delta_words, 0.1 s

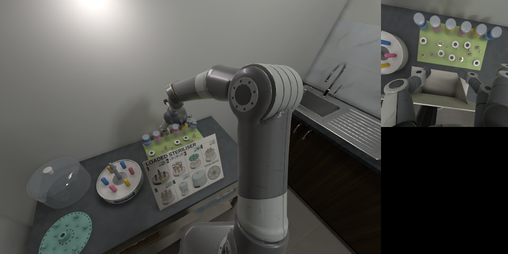R -93 609 601, -14 97 21, 84 0 55, 64, tips 0 -45 176, 30 124 158, 0 42 178, -30 124 158. Base. Camera 905, 0 70 71, 100 0 0

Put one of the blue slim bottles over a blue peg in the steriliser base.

R left 39 down 26 away 18 tipaway 1 cw 9 close 1t500500500i500501499m500500500r500501499 B500500500
